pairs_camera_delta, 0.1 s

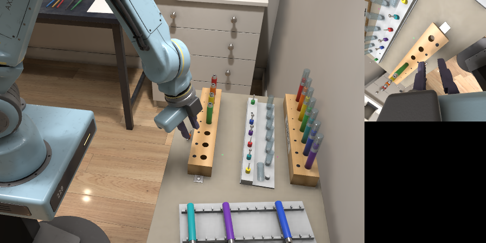R 27 10 829, 31 70 65, -67 64 -37, 24. Camera 684, 1 -74 -67

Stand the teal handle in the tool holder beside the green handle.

position x=+1 y=+24 z=-19 rotation rx=+6.4 ry=+0.0 rz=+6.8
